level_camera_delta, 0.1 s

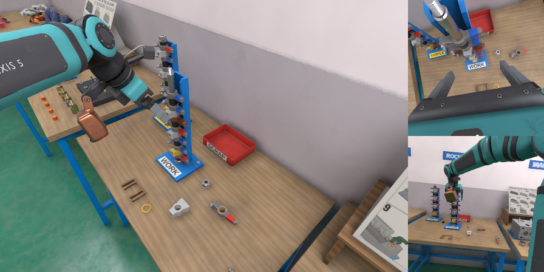R -139 346 518, 38 87 31, 64 0 -77, 104. Base. Camera 633, 0 65 76, 100 0 0

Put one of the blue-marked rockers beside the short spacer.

R516476533501500500500
